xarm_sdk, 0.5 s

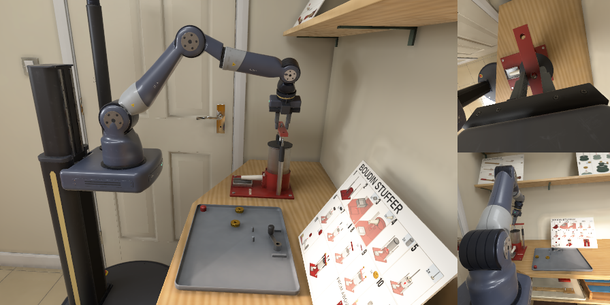R 649 112 269, 0 34 -94, 100 0 0, 28. Base. Camera 506 -1006 546, -5 94 -33, 100 6 2
arm.set_servo_cartesian([649.2, 112.4, 268.5, -179.9, -19.8, 90.0])
arm.set_gripper_position(214)
base.move(0.0, 0.0, 0.0)

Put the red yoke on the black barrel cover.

arm.set_servo_cartesian([648.0, 113.4, 264.6, -180.0, -19.9, 90.1])
arm.set_gripper_position(1)
base.move(-0.2, 0.0, 0.0)
